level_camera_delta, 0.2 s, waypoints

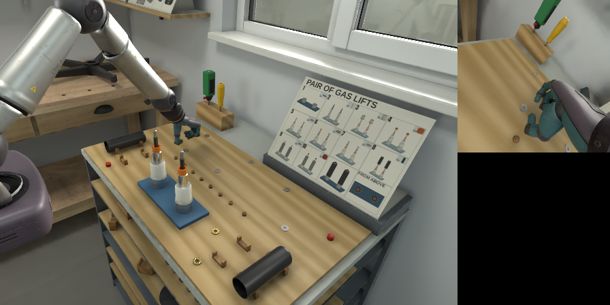R -134 574 1004, -1 100 -1, 57 1 82, 15, tips 17 26 106, 17 68 108, 6 44 74, -10 40 66, -22 39 60. Base. Camera 629, 2 52 85, 100 -5 0

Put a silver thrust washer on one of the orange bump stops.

R502518510500500500499t500500499i500499499m500500499r500500499l500500500 B500500500
